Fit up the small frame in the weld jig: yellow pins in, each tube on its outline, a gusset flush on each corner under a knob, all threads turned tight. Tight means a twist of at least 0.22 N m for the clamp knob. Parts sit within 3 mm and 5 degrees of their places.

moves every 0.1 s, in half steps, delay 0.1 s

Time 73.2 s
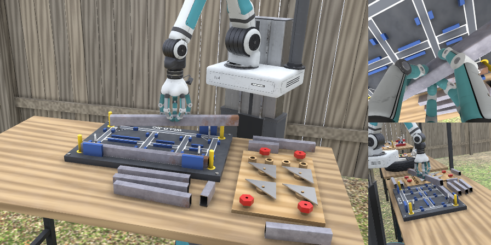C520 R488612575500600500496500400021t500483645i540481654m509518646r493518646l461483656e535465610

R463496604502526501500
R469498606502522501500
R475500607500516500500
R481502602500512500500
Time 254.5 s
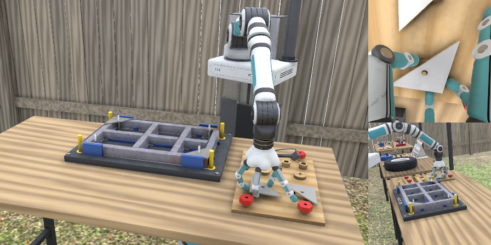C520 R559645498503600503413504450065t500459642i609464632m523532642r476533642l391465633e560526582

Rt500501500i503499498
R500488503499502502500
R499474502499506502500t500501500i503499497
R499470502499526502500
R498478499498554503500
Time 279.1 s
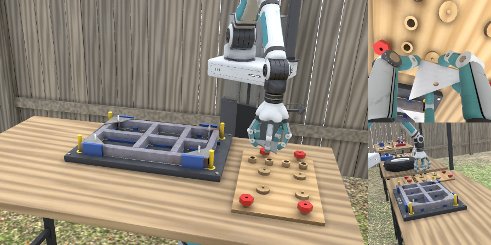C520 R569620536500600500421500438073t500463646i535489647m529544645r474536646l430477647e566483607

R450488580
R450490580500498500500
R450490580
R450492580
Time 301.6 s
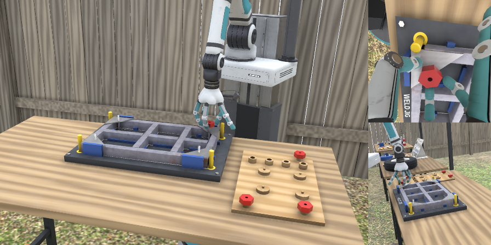C520 R526627596500600500423500436050t500467646i610464632m520527646r481526646l390464631e544470630

R499498502500394500500
R500498503500394500500
R500498503500396500500
R500498503500398500500
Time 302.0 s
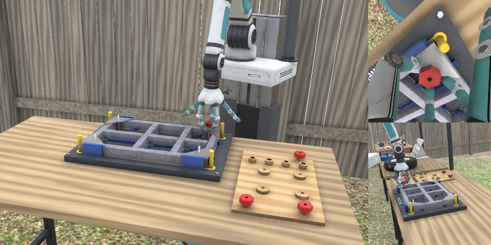C520 R526627596499600500493500400050t500467646i611465631m520527646r481526646l389463630e544470630

R498498503500400500500
R498498503500400500500
R499500502500398500500
R500500503500398500500
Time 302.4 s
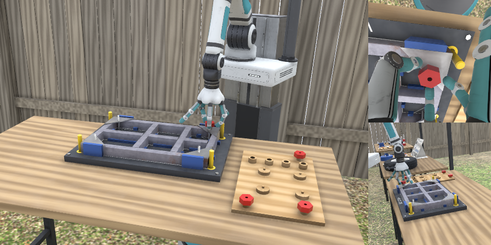C520 R526627596499600500565500424050t500467646i611465631m520527646r481526646l389463630e544470630

R500498503500400500500
R500498503500400500500
R500498503500398500500
R498498503500398500500
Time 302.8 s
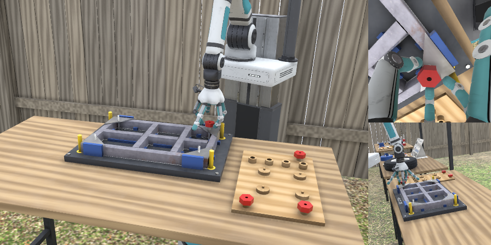C520 R526627596499600500600500490050t500467646i611465631m520527646r481526646l389463630e544470630

R498498503500400500500
R500498503500400500500
R500498503500398500500
R500500503500408500500
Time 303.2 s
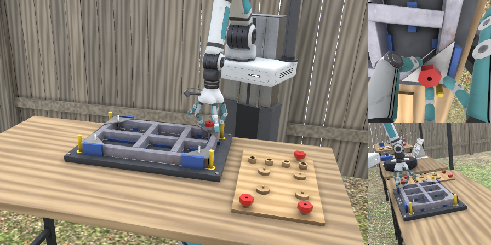C520 R526627596500600500578500563050t500467646i611465631m520527646r481526646l389463630e544470630

R498500503498446499500
hold
R500498503500498500500
R500498503
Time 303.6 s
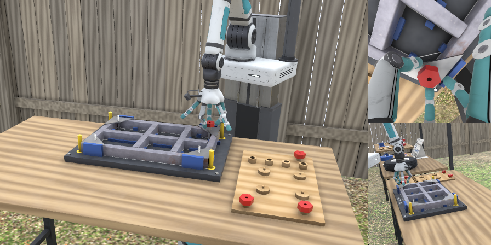C520 R526627596500600500560500580050t500467646i611465631m520527646r481526646l389463630e544470630

hold
Rt500501500i502499498m499499500r501499500l499500499
R499498502500502500500t500504500m497496500r503496500
R499498502500504500500t500508500m495493500r505493500
R500498503500504500500t500509500m497496500r502496500
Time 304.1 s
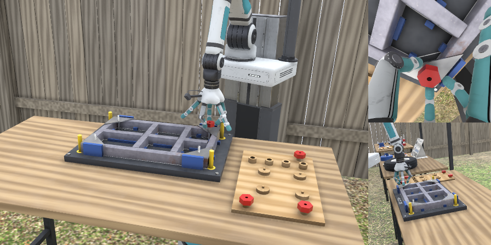C520 R526627596500600500561500579045t500469646i611464631m518525647r483524646l390464631e544470630

R500498503500508500500t500504500i502499498m497496500r503496500
R500498503498520499500t500499500m499499500r501499500
R499500504498538499500t500512494i500500499m492490495r507491495l499500499
R498500503500566500500t500524486i497501503m486482488r513482488l502501502
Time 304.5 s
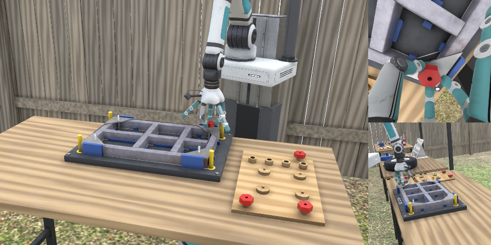C520 R526627596500600500570500571036t500473646i612464630m516521647r485520647l390464632e544470630

R499498504500590500500t500526484i493502506m486481487r513481487l505502504
R499498504500600500500t500524486i493502506m488481488r513482488l506502505
R499498504500602500500t500526483i493502505m487479486r514480486l506502505
R499496504500602500500t500529481i495502504m485477484r516478484l506502505
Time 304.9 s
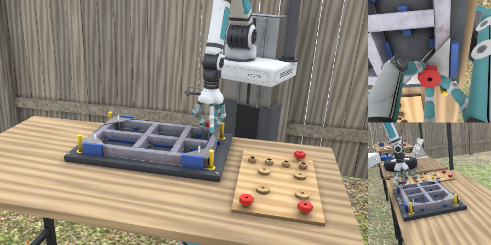C520 R526627595500600499600500502032t500476645i604466637m514520646r487519645l396466637e544470630

R499498504500602500500i496501503l504501503
R499498504500602500500i496501503
R501496506500602500500t500528481i498501501r515478484
R502498504501602498500
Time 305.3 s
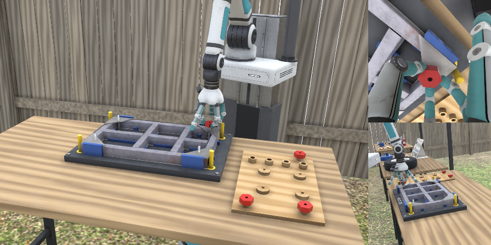C520 R526627595500600499579500439031t500477645i600467640m514520646r487519645l399467640e544470630

R502498504501602498500
R500496503500602500500
R500496503502600501500
R500498503500600500500
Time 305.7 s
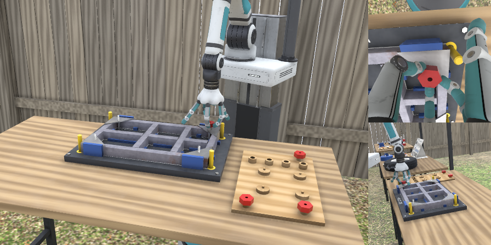C520 R526627596500600500504500400031t500477645i595469643m514520646r487519645l400467640e544470630

R500498503500602500500
R500496503500604500500
R500496503500606500500
R500498503500608500500m486476484l501500500
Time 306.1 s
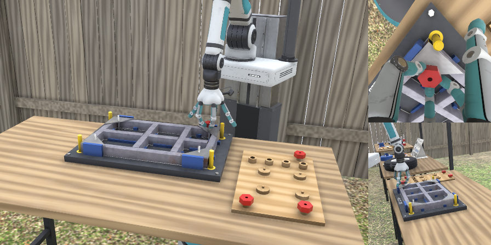C520 R526628596500600500440500420031t500477645i595469643m514520646r487519645l400467640e544470630

R500496503500606500500
R500496503500606500500
R500498503500606500500l504502502
R500496503498606499500l506502503
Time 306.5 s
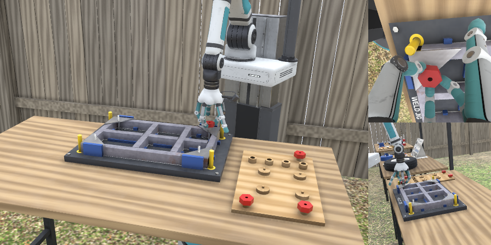C520 R526628596500600501401500489031t500477645i595469643m514520646r487519645l401468640e544471630

R499496502498604499500
R499498502500602500500l506502503
R499496502500600500500
R499496502500600500500
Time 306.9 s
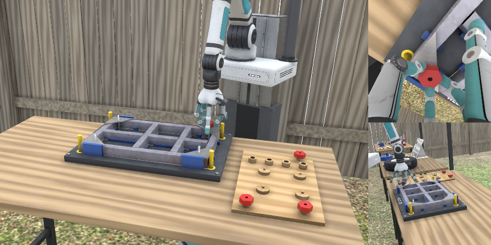C520 R526628596500600500422500562031t500476645i595469643m514520646r487519645l408470644e543470630

R499498502500602500500
R499496502500602500500
R499496502500602500500
R498498503500602500500
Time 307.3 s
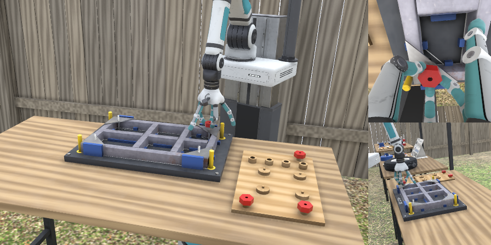C520 R526628596500600500488500599031t500476645i595469643m514520646r487519645l410471645e543471630

R498496503499578502500
R499496504499538502500
hold
hold
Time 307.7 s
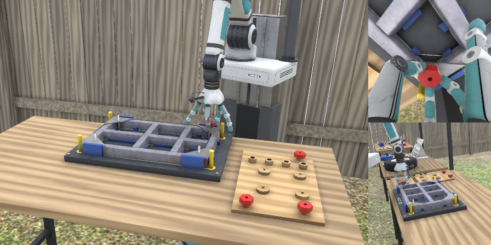C520 R526628596500600500533501594031t500476645i595469643m514520646r487518645l410471645e544470630

R498496503500494500500t500522487i504499497m489482489r511483489
R498496503500488500500t500508496i501499499m496493497r504494497
R498496503500476500500t500499500i501500500m501500500r501500500
R499498504500460500500m501500500r500501500
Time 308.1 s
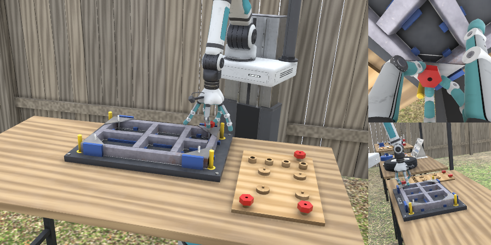C520 R526628596500600500528500596033t500475645i593470644m514521646r486519646l410471645e544470630

R500498503500432500500m501500500
R499498502500408500500t500500499m501500499r501501499
R499498502500400500500t500497500i504499498m503502500r498504500l496499498
R498498503500398500500t500493500i508497495m505504500r496507500l490497494
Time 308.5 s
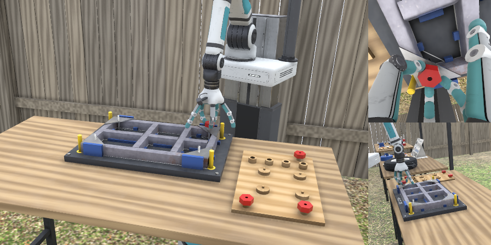C520 R526627596500600500473500596037t500474645i595470643m515523646r485520646l410471645e544470630

R500498503498398499500t500494501i511496491m506505500r496508500l487496492
R500500503498398499500i508497494m503503500l487496492
R499500504500398500500i508497493r499502501l490496493
R498498503500398500500i508497493r500499501l491497493
